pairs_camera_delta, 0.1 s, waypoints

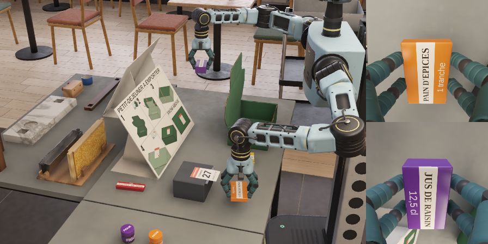R 83 -256 2156, 2 87 48, 99 3 -10, 42, tips 19 -29 130, 19 29 131, -19 29 131, -19 -30 131. L 182 222 1554, 2 87 49, -100 -3 9, 48, tips 19 32 131, 19 -33 131, -19 -32 131, -19 32 131. Base. Camera 1018, -2 -87 -49

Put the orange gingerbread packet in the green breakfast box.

R: position x=+0 y=+0 z=+0 grip=-15 thumb thumb_x=+0 thumb_y=+15 thumb_z=-4 index index_x=+0 index_y=-24 index_z=-8 middle middle_x=+0 middle_y=-24 middle_z=-8 ring ring_x=+0 ring_y=+24 ring_z=-7 | L: position x=+1 y=-47 z=-19 rotation rx=-0.2 ry=+0.2 rz=-0.2 grip=-15 thumb thumb_x=+0 thumb_y=-15 thumb_z=-3 index index_x=+0 index_y=+25 index_z=-7 middle middle_x=+0 middle_y=+24 middle_z=-7 ring ring_x=+0 ring_y=-23 ring_z=-7 | base forward=+1 left=+0 turn_left=+0.1
